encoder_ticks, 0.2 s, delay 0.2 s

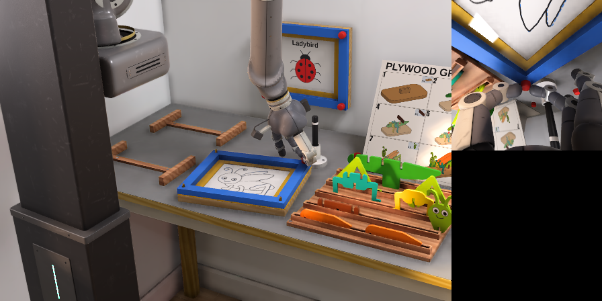R joints 23 66 7 112 37 -26 -100, 544 -177 51, 30 -21 -93, 58 82 0, 12, tips 0 -21 158, 30 95 176, 0 15 159, -30 95 176. Torso joints 953. Base. Camera -881 -1006 826, 72 55 -41, 59 -81 -6
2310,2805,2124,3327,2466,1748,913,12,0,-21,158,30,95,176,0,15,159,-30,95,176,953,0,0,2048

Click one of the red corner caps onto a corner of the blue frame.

2309,2799,2123,3331,2464,1753,915,13,0,-22,158,30,95,176,0,16,160,-30,95,176,952,0,0,2048
